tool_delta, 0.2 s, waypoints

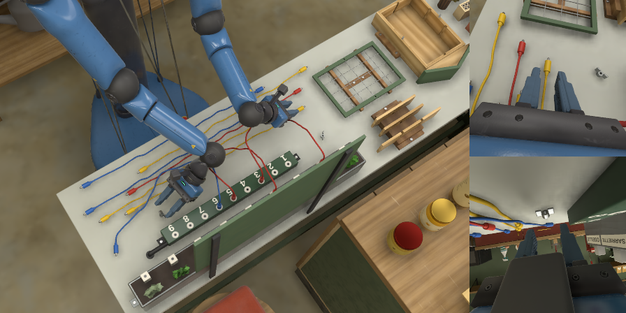R -121 1573 462, -62 56 -55, 67 0 -74, 39. L 268 1563 796, 64 64 42, 55 0 -83, 26. Base. Camera 1620, 5 93 37, 100 -6 0

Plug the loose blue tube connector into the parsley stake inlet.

R512500519497495497500 L500500500500499500500 B499500500
